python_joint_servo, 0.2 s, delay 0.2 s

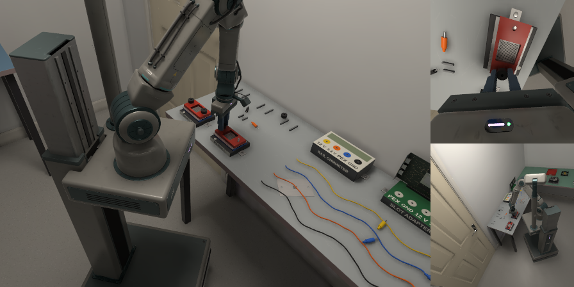R joints -33 34 29 131 -41 23 119, 252 318 861, 0 1 -100, -37 -93 -1, 23. Torso joints 546. Base. Camera 382 -634 1617, -12 74 -66, 98 19 4
arm.servo_j([-0.583, 0.590, 0.504, 2.294, -0.723, 0.405, 2.071])
arm.gripper.move(0.023)
torso.move(0.546)
base.move(0.000, 0.000, 0.000)

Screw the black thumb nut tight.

arm.servo_j([-0.812, 0.544, 0.239, 2.295, -0.374, 0.335, 2.712])
arm.gripper.move(0.017)
